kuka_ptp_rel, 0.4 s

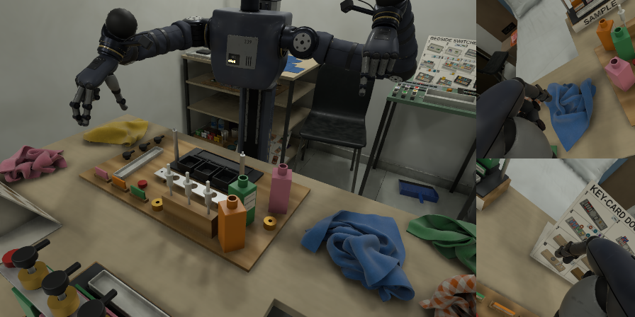R joints 83 21 -60 73 44 -92 51, 698 -136 1047, 0 0 -100, 98 -19 0, 96, tips 15 -12 123, 23 106 124, 6 106 125, -10 40 66, -22 39 60. L joints 14 81 28 114 85 -98 20, 413 450 1129, 0 0 -100, -100 0 0, 72, tips 15 12 123, 15 -105 124, 6 -44 74, -10 -40 67, -21 -38 60. Torso joints 650. Base. Camera 1227 435 1357, -80 -31 -52, -38 92 3

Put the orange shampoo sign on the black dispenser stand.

R: PTP_REL {A1 -5.05, A2 1.09, A3 -0.95, A4 1.90, A5 -2.63, A6 3.48, A7 1.77}
R: GRIP(69.8)
R: SET_thumb({thumb_x 0.2, thumb_y 17.2, thumb_z 1.2})
R: SET_index({index_x 0.9, index_y -17.8, index_z 0.9})
R: SET_middle({middle_x 0.4, middle_y -17.6, middle_z 0.0})
L: PTP_REL {A1 0.00, A2 0.05, A3 -0.06, A4 -0.02, A5 0.02, A6 0.06, A7 0.01}
L: GRIP(72.1)
